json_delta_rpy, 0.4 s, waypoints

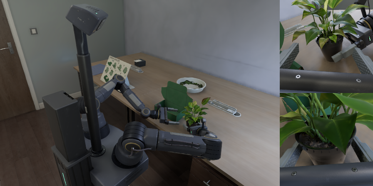R 627 -194 37, 49 83 -25, 86 -51 0, 96. L 555 -113 104, 69 -72 -12, -72 -64 -28, 106. Base. Camera -381 -672 848, 63 62 -46, 70 -71 0

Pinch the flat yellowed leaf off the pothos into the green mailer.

{"right": {"position": {"x": -0.3, "y": -0.4, "z": 0.6}, "rotation": {"roll": 0.0, "pitch": 0.0, "yaw": -0.1}, "grip": 0.80}, "left": {"position": {"x": -2.0, "y": 14.9, "z": 6.7}, "rotation": {"roll": 2.8, "pitch": -8.8, "yaw": -5.1}}}
